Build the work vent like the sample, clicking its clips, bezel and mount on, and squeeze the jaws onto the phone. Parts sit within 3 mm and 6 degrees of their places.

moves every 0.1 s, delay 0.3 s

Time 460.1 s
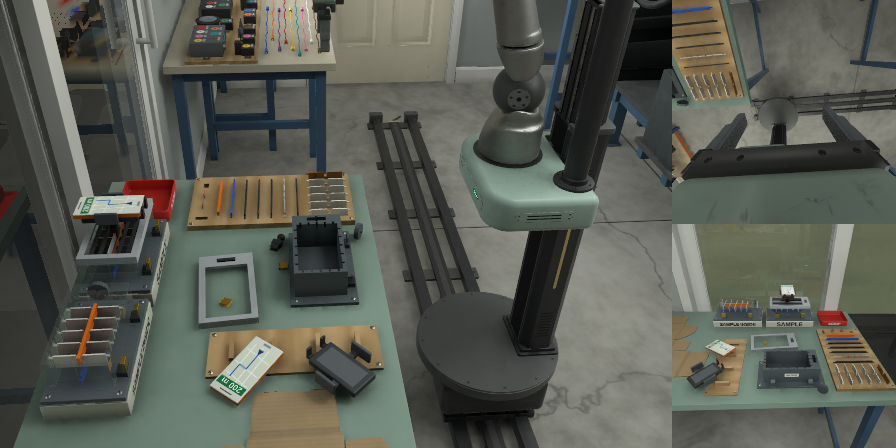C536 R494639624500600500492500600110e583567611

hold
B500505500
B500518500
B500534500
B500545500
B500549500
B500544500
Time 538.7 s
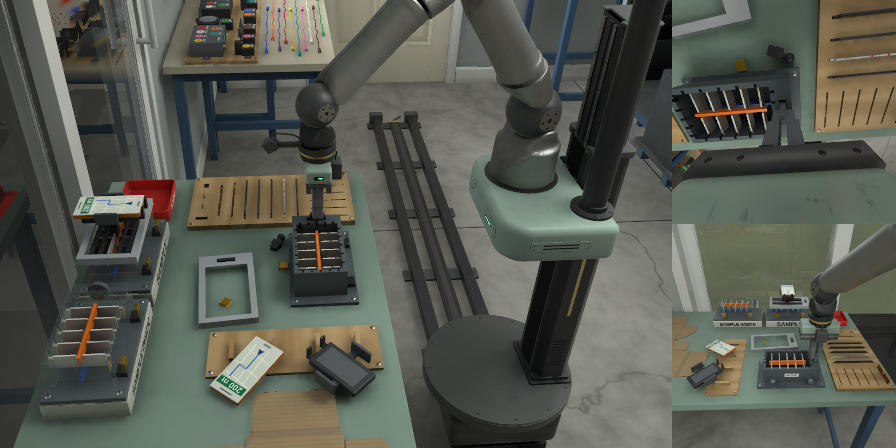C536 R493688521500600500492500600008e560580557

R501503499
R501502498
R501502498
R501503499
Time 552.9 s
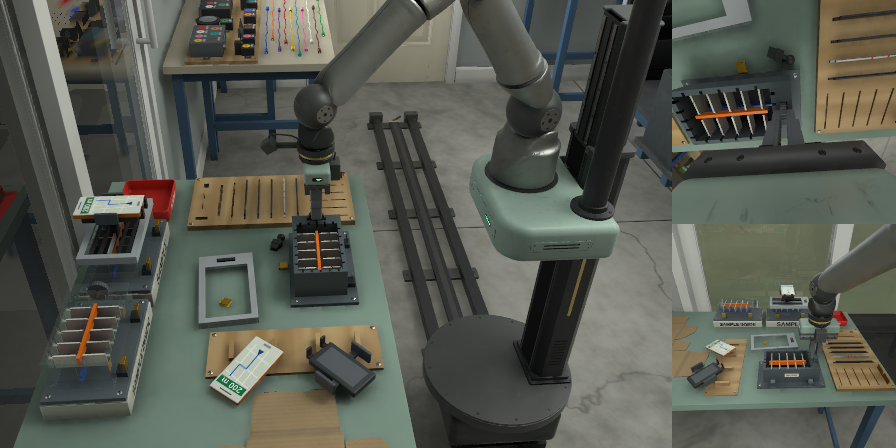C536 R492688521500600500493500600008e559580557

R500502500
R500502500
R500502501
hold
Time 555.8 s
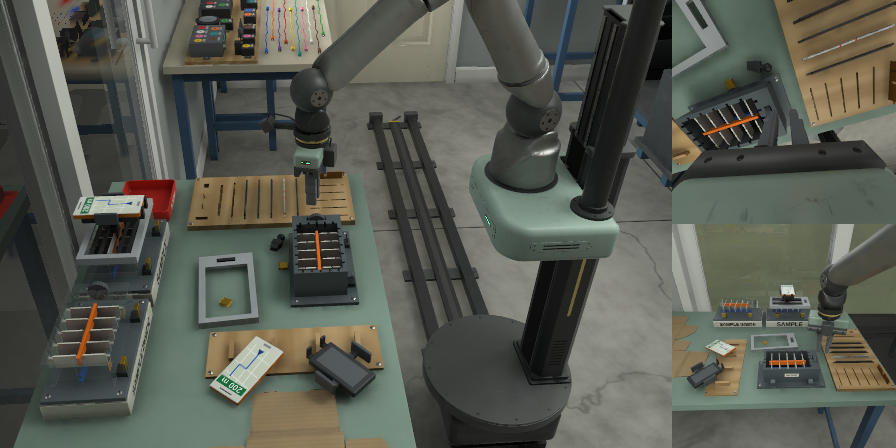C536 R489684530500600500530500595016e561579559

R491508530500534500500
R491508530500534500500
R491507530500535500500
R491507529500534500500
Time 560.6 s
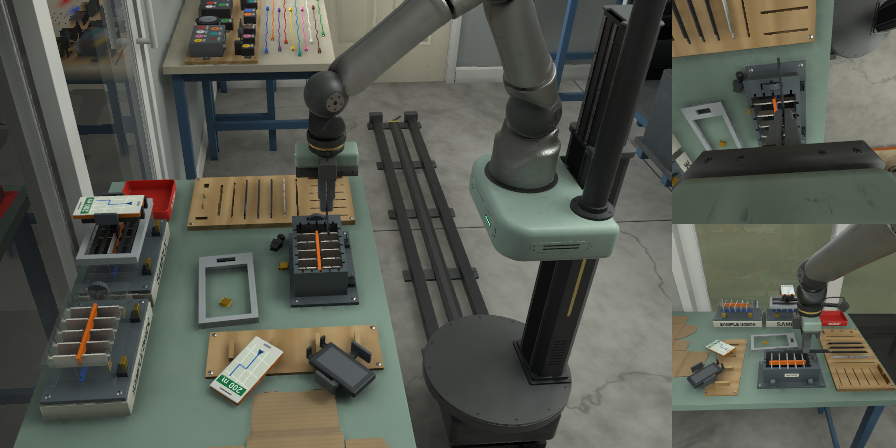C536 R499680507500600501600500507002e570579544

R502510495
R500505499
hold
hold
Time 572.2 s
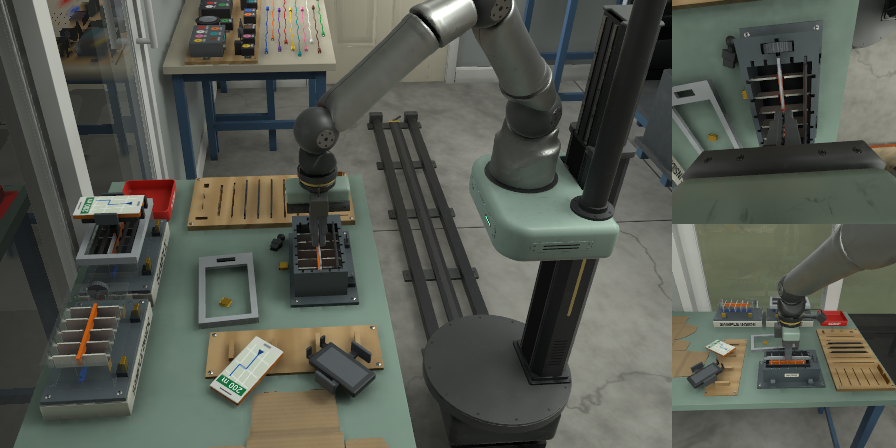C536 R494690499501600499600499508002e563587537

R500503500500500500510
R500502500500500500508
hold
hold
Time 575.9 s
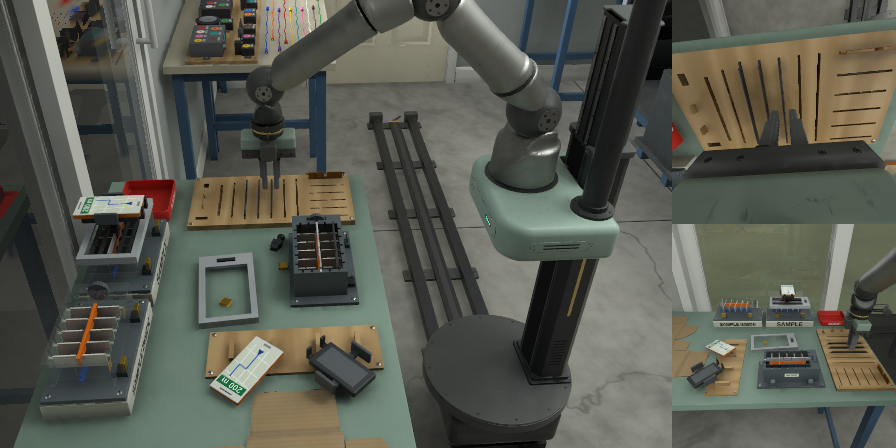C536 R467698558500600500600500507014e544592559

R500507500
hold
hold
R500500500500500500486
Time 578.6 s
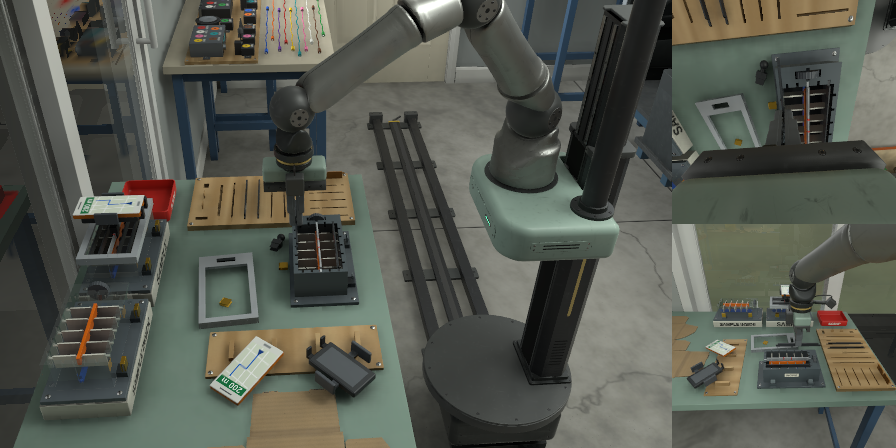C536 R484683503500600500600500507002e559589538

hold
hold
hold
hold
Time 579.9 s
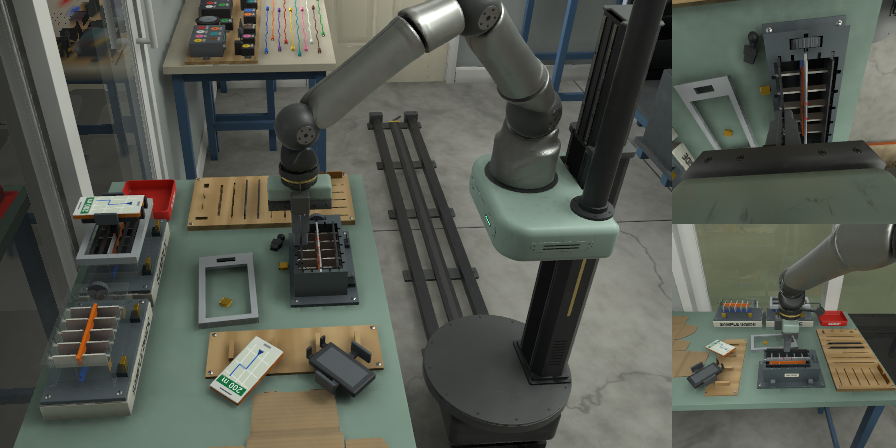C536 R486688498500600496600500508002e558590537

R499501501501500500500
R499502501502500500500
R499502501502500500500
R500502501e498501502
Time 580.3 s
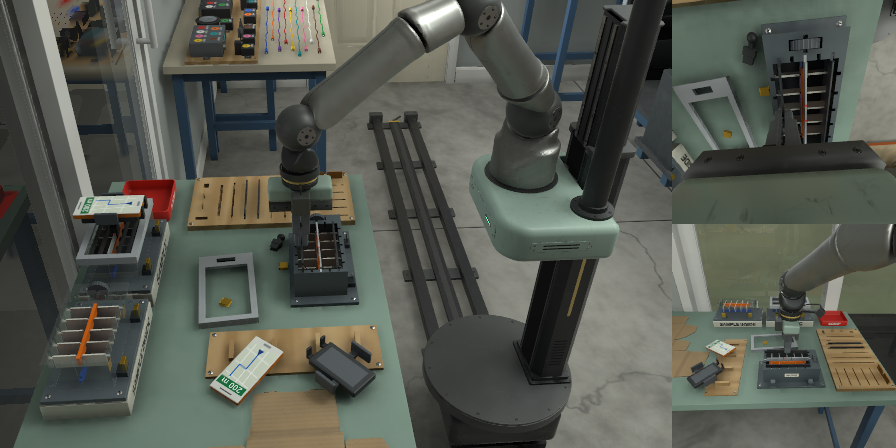C536 R486689498500600496600500508002e558590537

R500502501501500500500
R500503500502500500500
hold
hold
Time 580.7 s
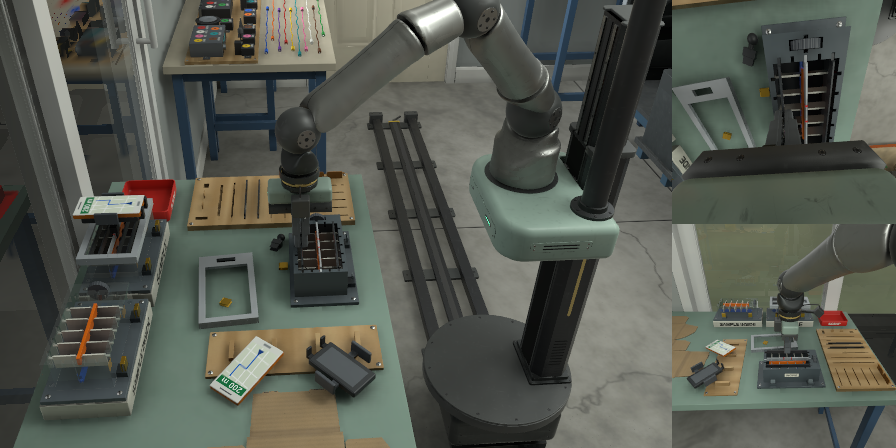C536 R486689498500600499600500508002e558591537

hold
R500501500
R500502500500500500510
R500502500500500500508
hold
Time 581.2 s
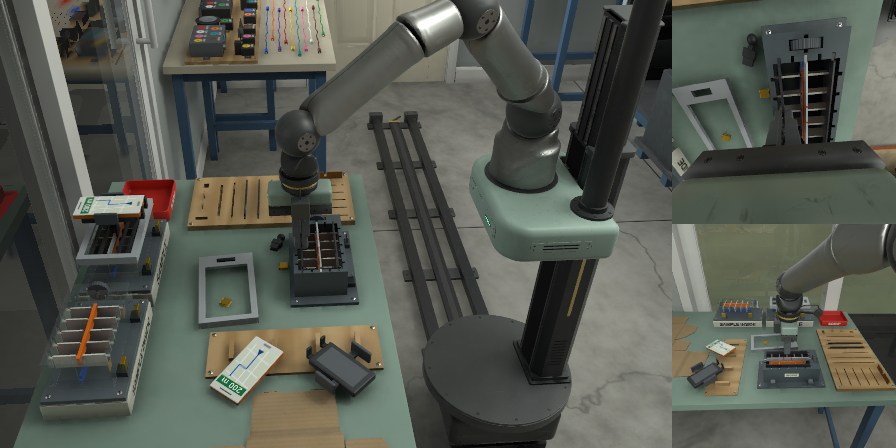C536 R486690498500600500600500508002e558591536

hold
hold
hold
R500494500
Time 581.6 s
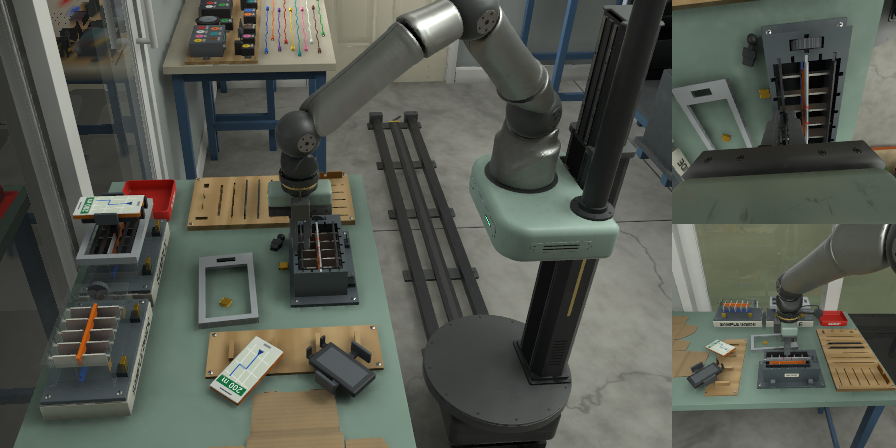C536 R486690498500600500600500508010e558591536

R499488502
R495485512
R489487525500500500504
R483494538
R480502545
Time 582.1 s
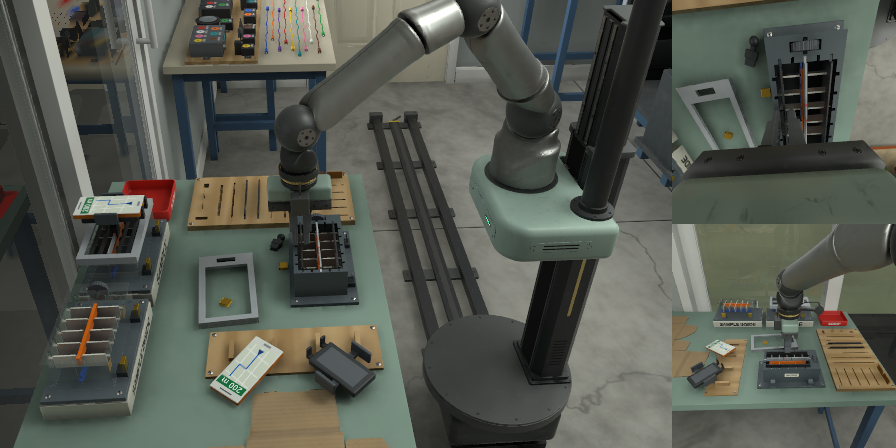C536 R485686500500600500600500508010e558590538

R479506549
R479506550
R478506549
R478506549
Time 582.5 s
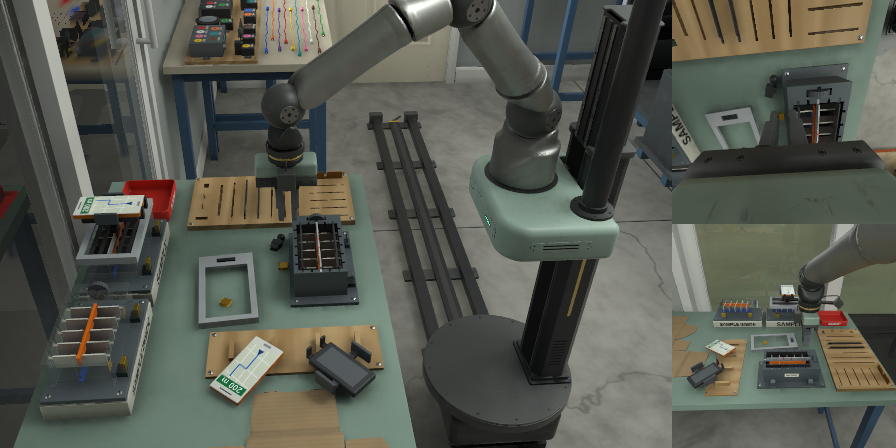C536 R477686519500600500600500508014e554589545

R478506549
R479506548
R480508546
R483509540
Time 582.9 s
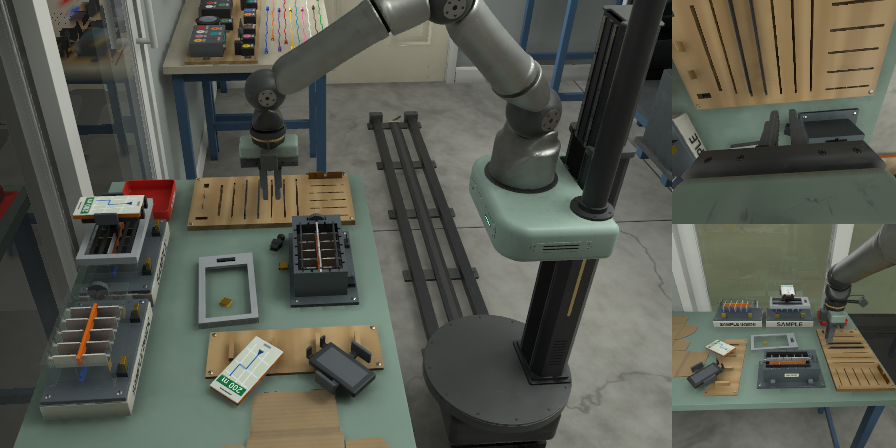C536 R467688541500600500600500508014e547591553

R490510524
R496511508
R499507501
R500503500
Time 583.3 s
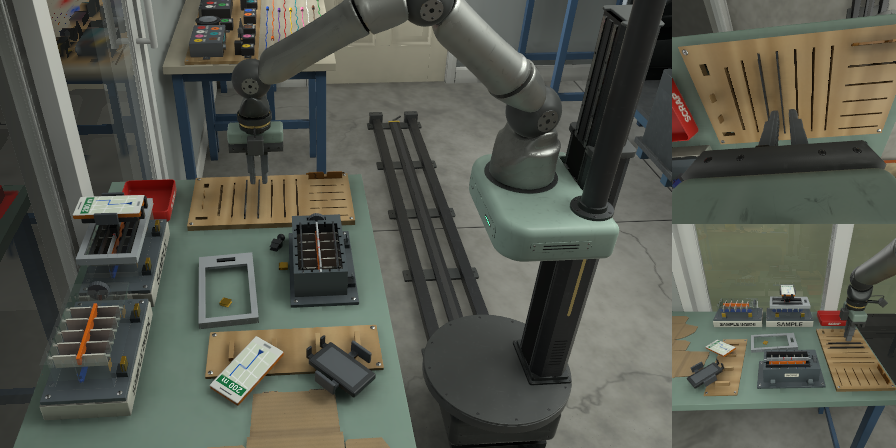C536 R460692558500600500600500508014e541594560

hold
hold
hold
R500505500
R501511500500501500500
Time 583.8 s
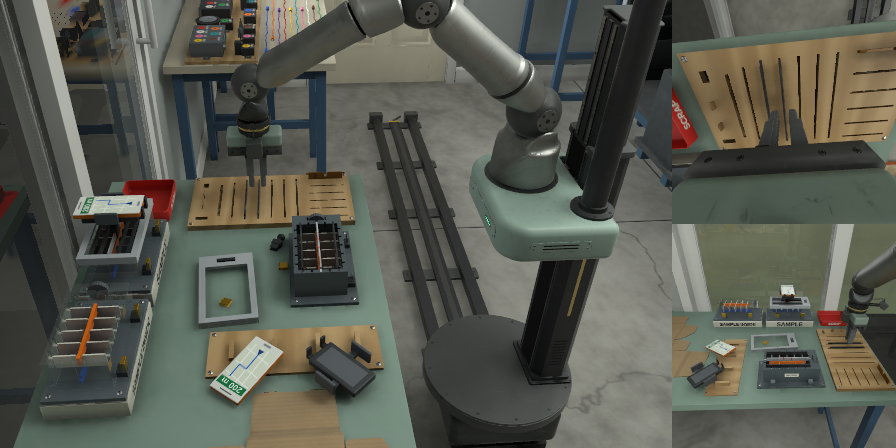C536 R460694558500600500600500508014e540595560

R501515499
R500514499
R500511500
R500507501
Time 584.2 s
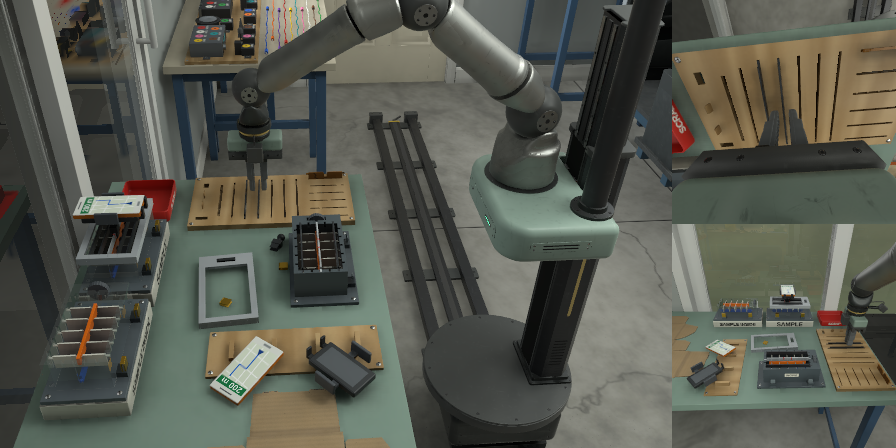C536 R460698558500600500600500507014e539596559

R500503500
hold
hold
hold
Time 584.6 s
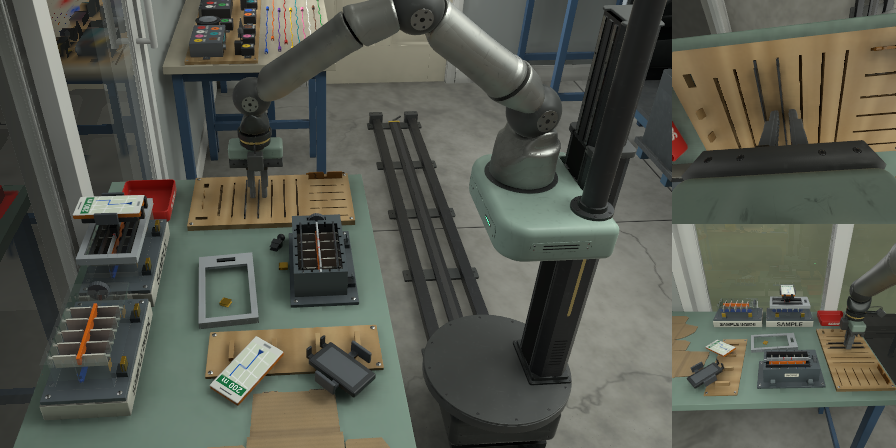C536 R460702558500600500600500507014e538598559

R500500500500500500486
hold
hold
hold
hold
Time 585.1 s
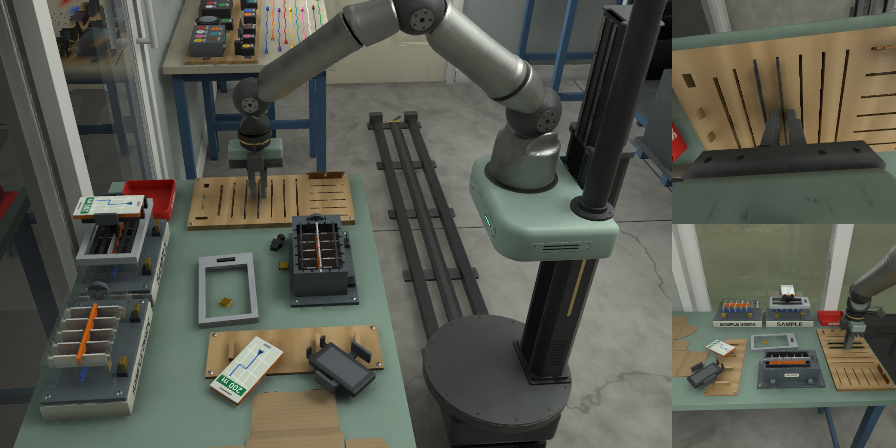C536 R460701558500600500600500507002e538598559

hold
R500495500
R501488499
R506480491
R512476481
R519475471
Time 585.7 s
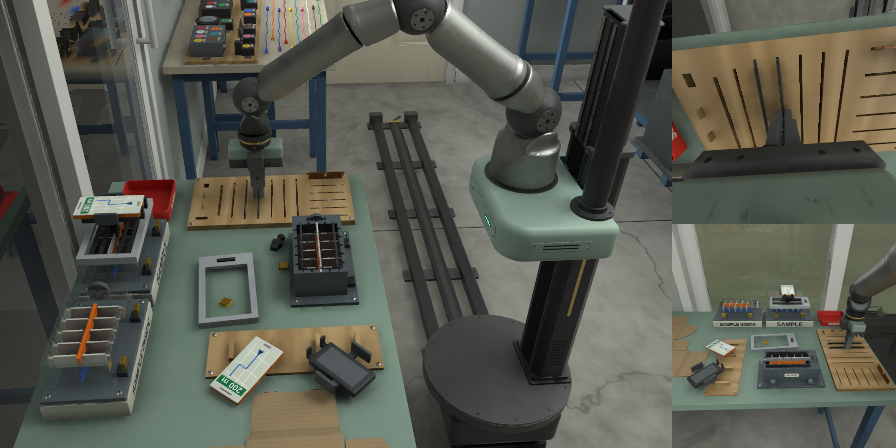C536 R460700558500600500600500507002e539597559

R523478464
R525480461
R525481461
R525483461
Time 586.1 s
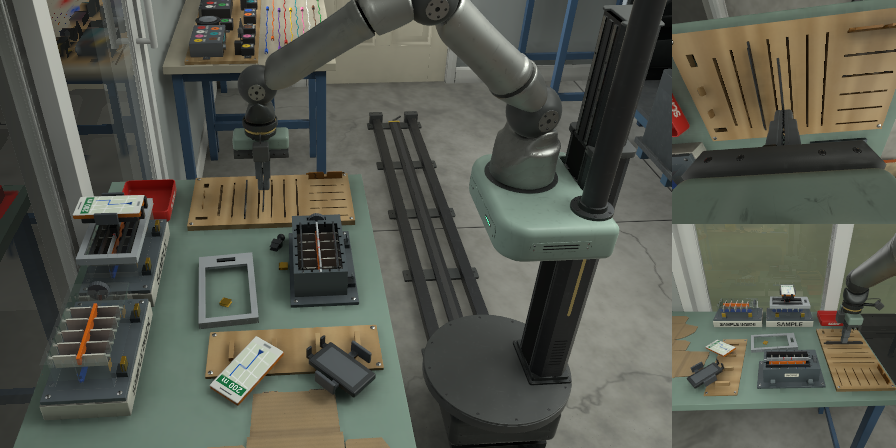C536 R466690548500600500600500507002e548589555

R526486461
R526490460
R526493459
R526495459
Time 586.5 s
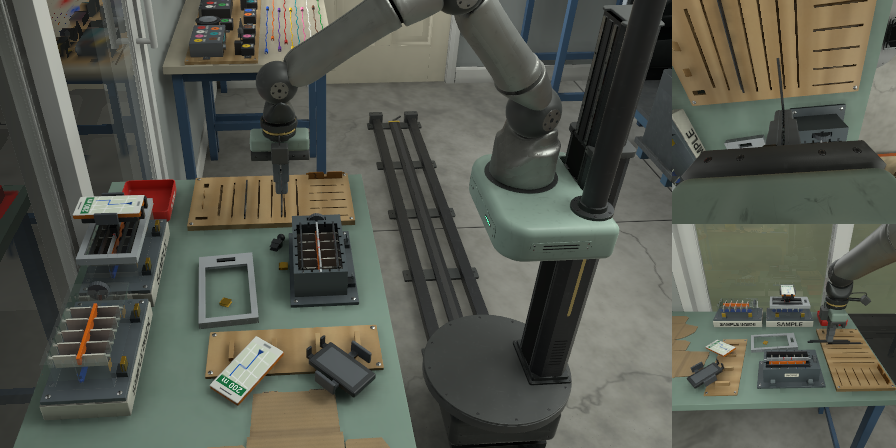C536 R477682531500600500600500507002e558584550

R527497459
R527499459
R525502462
R516511476
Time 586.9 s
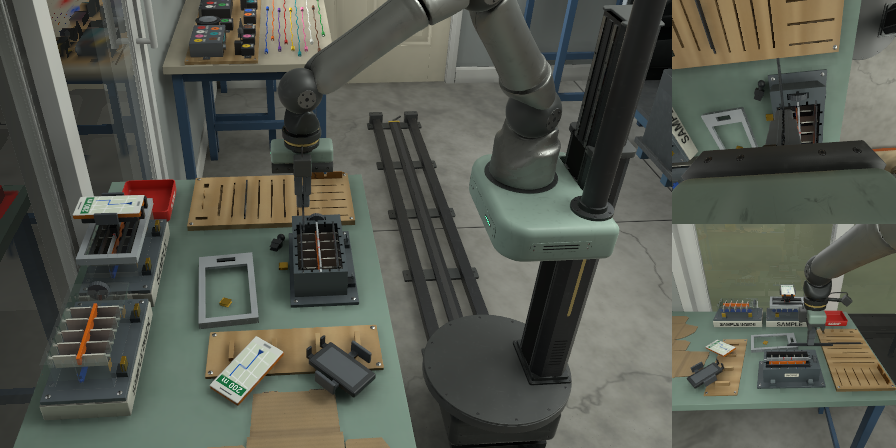C536 R489679513500600500600500507002e565582545

R506519490
R500517498
R500511500500499500500
R500505500
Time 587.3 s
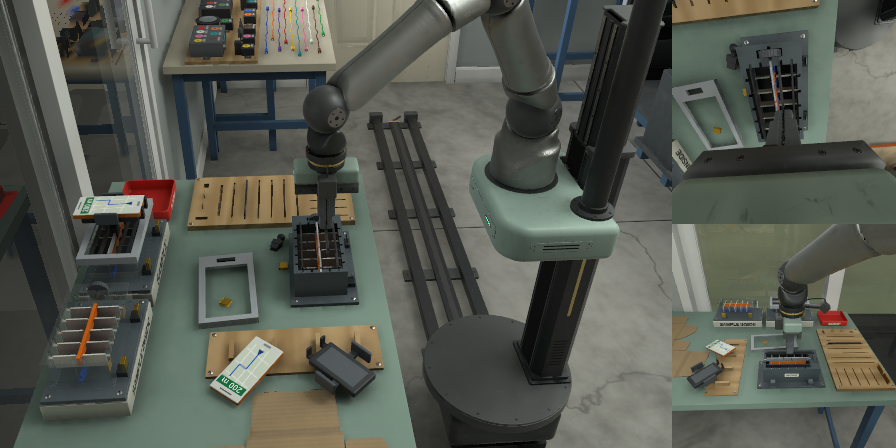C536 R498682499500600500600500507002e567583540

hold
hold
hold
hold
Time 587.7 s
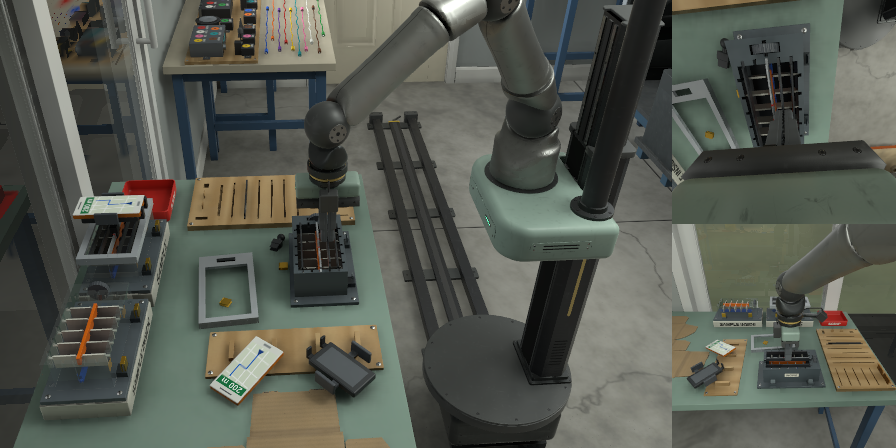C536 R498686499500600500600500508002e566584539

R500500500498500500500
R499500500496500500500
hold
R499502500499500500500
R501503499
hold
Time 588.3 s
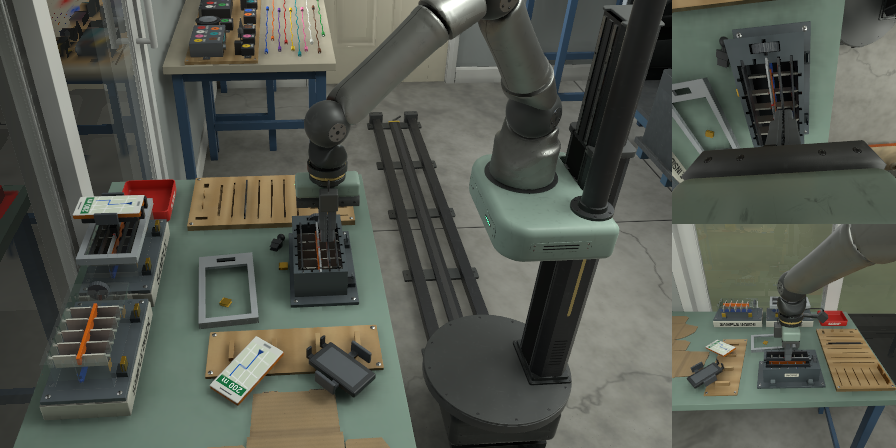C536 R498686499500600497600500508002e566583540

R501502501
R500502502
R499503501500501500500
R499503501501500500500
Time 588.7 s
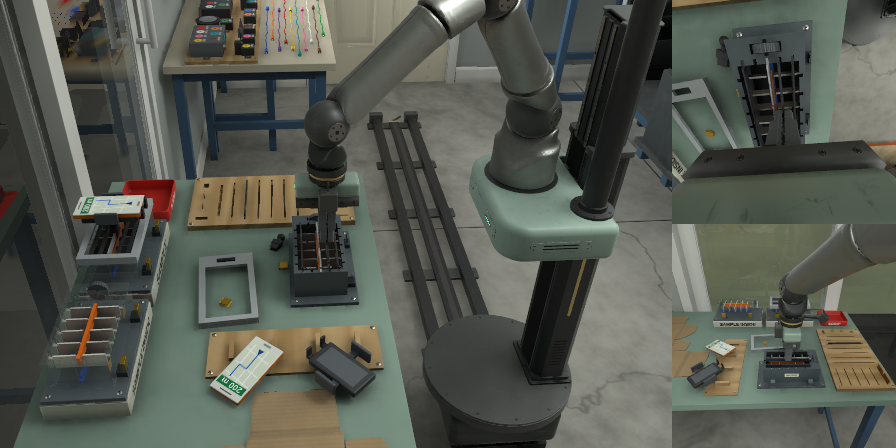C536 R498687499500600497600501508002e566583540

R500503500501500500500
R501503500500500500500
R501504500501500500500
R500505499
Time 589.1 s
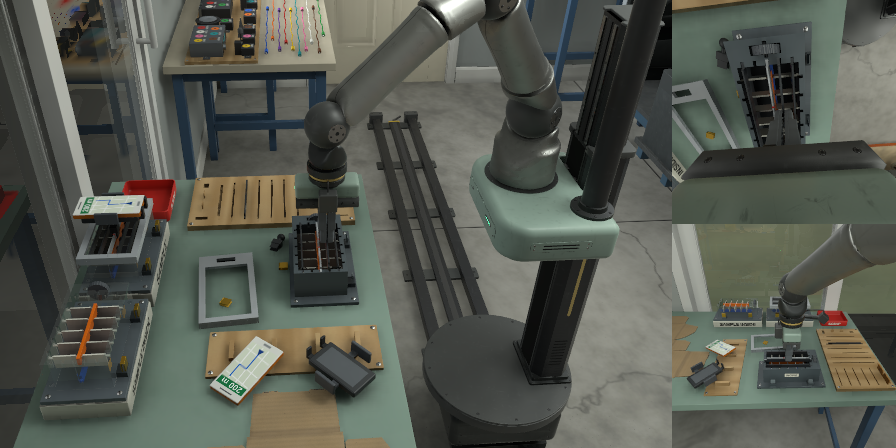C536 R498687499500600499600500508002e566584539

hold
hold
R500501500
R500498500
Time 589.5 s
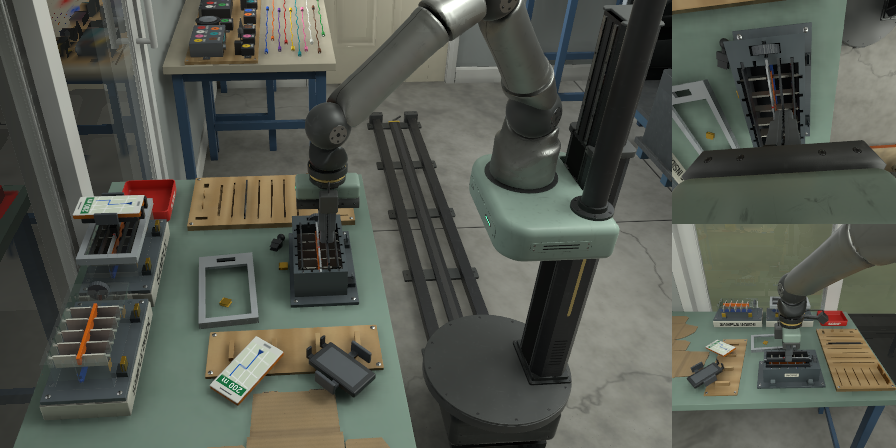C536 R498687499499600499600501507002e566584539

R500497500
hold
R500501501
R500503501
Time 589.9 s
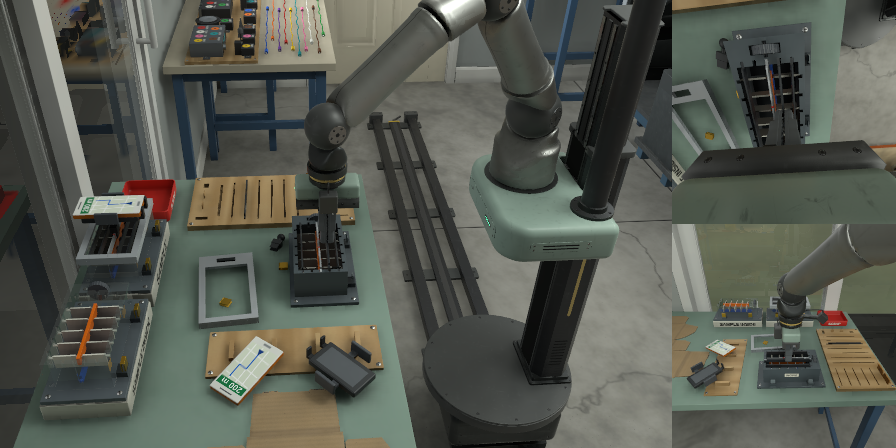C536 R498687499500600499600500508002e566584539

hold
R499502499
hold
R500502500
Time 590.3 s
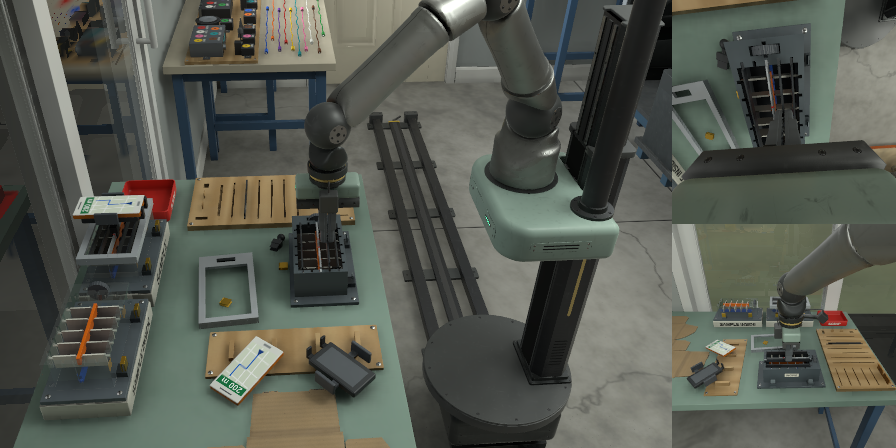C536 R498687500500600499600500508002e566584539

R500503501
R499503500
R499502501
hold
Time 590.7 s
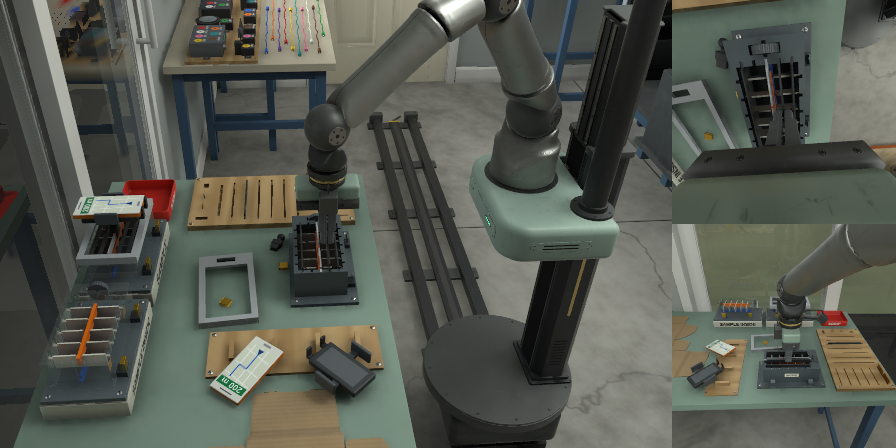C536 R498688499500600499600500508002e566584539

hold
R499500501500500500510
R499500501500500500507
R500500500
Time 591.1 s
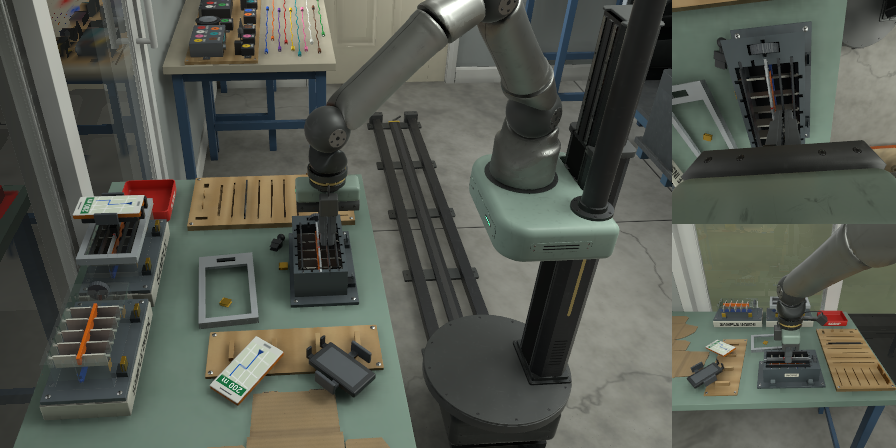C536 R498689499500600499600500508002e566584539

hold
hold
hold
hold
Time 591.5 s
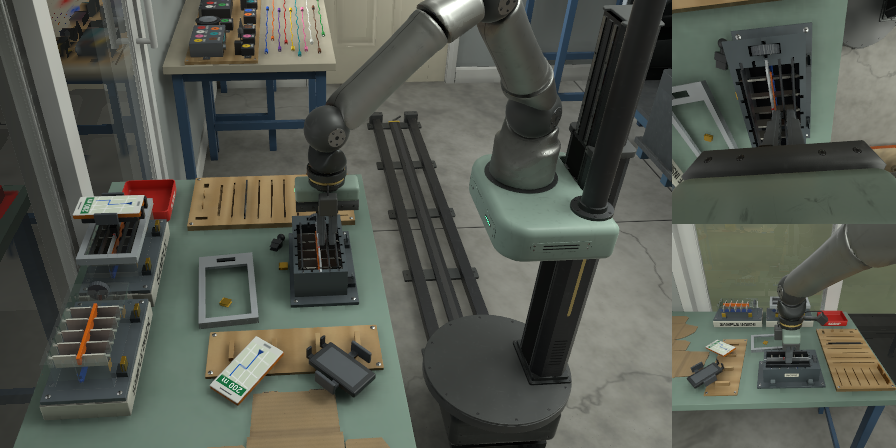C536 R498689500500600499600500508008e566584539

R495495506
R489489514500500500503
R480488525
R474490534
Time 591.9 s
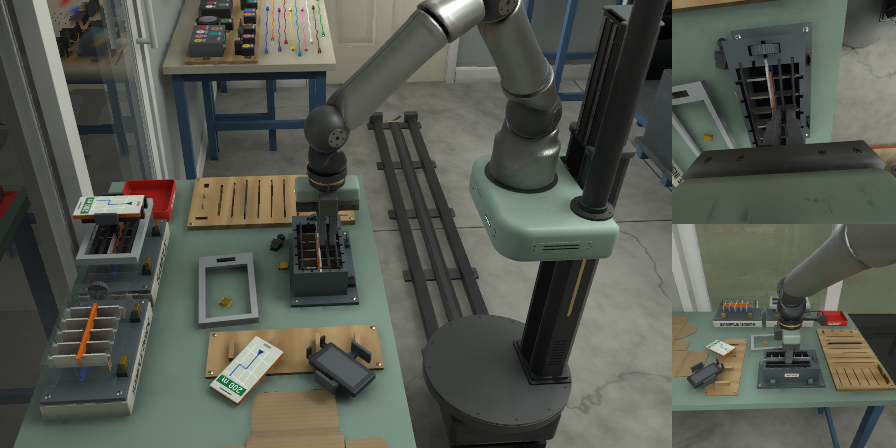C536 R497688500500600499600500508008e566584539

R470491539
R469491539
R470494539
R470497539501500500503
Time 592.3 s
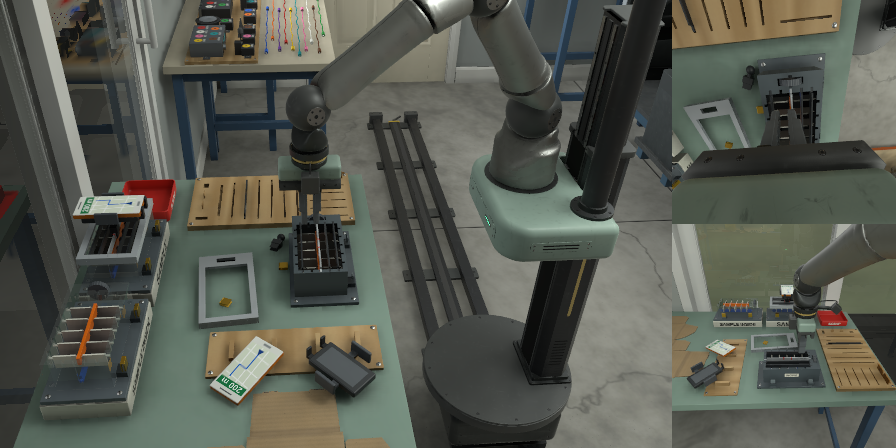C536 R486683514500600499600500508011e561584545

R470500539
R469503539
R470505539
R470508539
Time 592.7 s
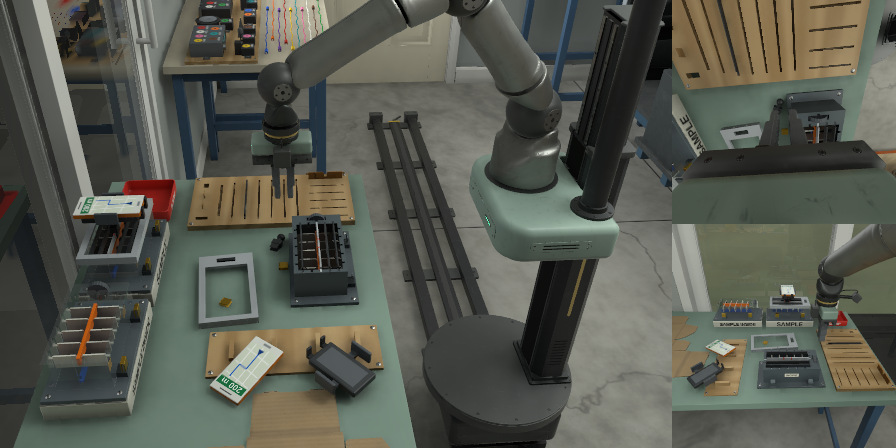C536 R473681531500600500600500508014e554587551

R470510539
R471511537
R478516528
R486521517
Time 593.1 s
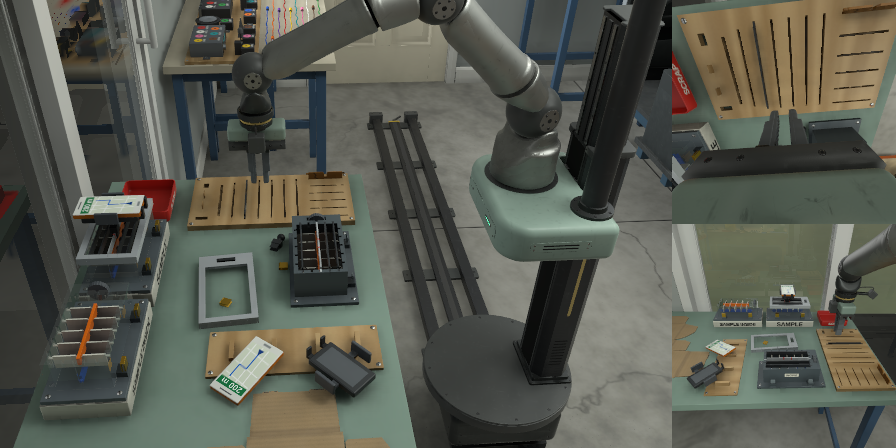C536 R459684549500600500600500508014e543593557

R494520507
R498514502
R500507500
hold
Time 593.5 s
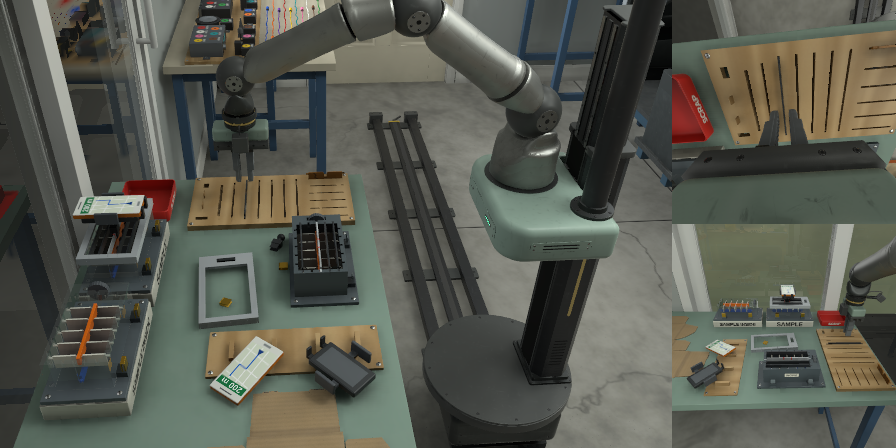C536 R452692557500600500600500508014e536600560

R501500500
hold
hold
hold
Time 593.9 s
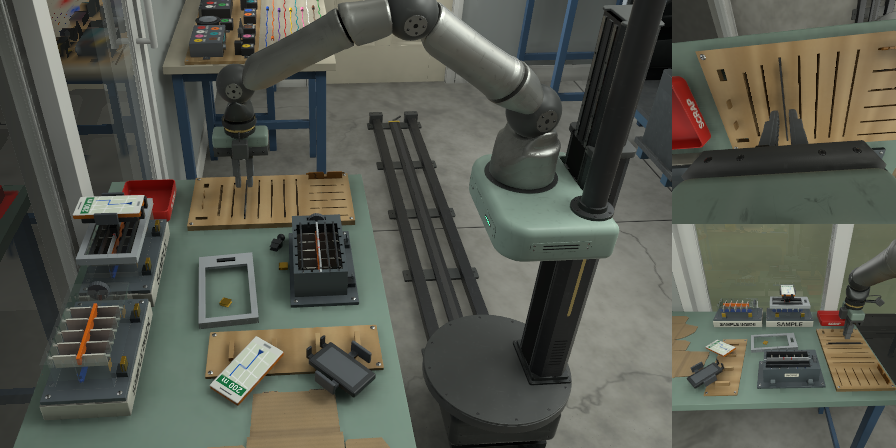C536 R453694557500600500600500508014e536600560

R500506500
R501512500
R501515500
R500513500
R500510500
